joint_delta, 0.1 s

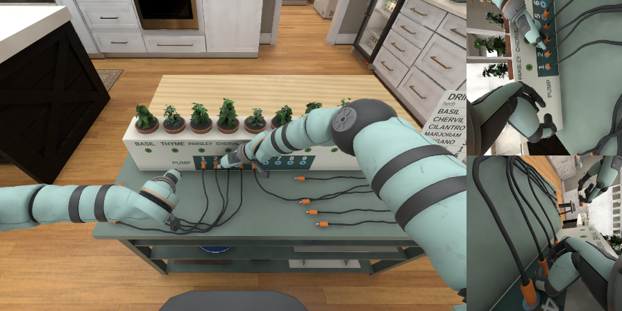R joints 95 16 -136 61 51 21 11, 571 19 823, 47 8 -88, -17 98 0, 4, tips 18 28 90, 15 50 92, 5 38 53. L joints 54 54 -77 126 43 -111 84, 444 205 897, 29 57 -77, -89 45 0, 8, tips 14 -25 90, 15 -54 91, 5 -37 62. Torso joints 286. Base. Head 0 45. Camera 117 1 1411, 65 0 -76, 0 -100 0

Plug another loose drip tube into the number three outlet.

R503517519525493481500502t500499500i500502499m500500500 L499500500501500498501500t500500500i500501500m500500500 B500500500
